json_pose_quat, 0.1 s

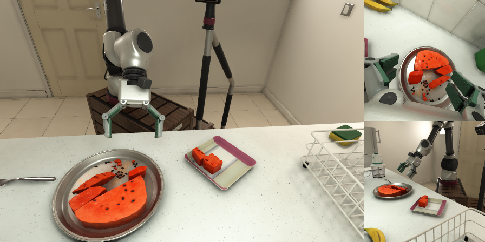R 586 362 1053, 52 47 -71, 75 -65 12, 112. Camera 843 691 1412, -66 -46 -60, -61 79 5
{"arm": {"position": [0.586, 0.362, 1.053], "rotation": [0.103, -0.833, -0.403, -0.365], "gripper": 0.112}}

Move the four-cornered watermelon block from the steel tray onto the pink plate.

{"arm": {"position": [0.585, 0.362, 1.053], "rotation": [0.103, -0.833, -0.402, -0.365]}}
